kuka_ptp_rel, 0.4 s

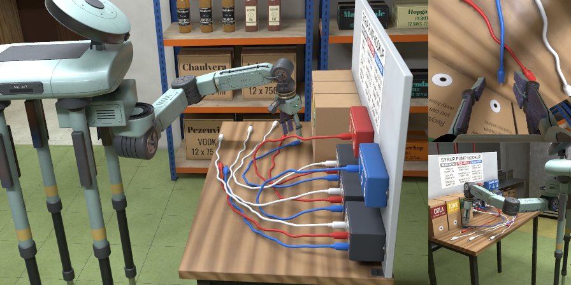R joints -74 96 77 90 -88 -95 -48, 743 290 64, 16 10 -98, -54 84 0, 56. Torso joints 609. Base. Camera 581 -1541 889, -6 90 -42, 100 5 -5

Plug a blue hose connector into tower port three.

PTP_REL {A1 0.40, A2 0.05, A3 0.00, A4 -0.59, A5 0.39, A6 0.23, A7 -0.04}
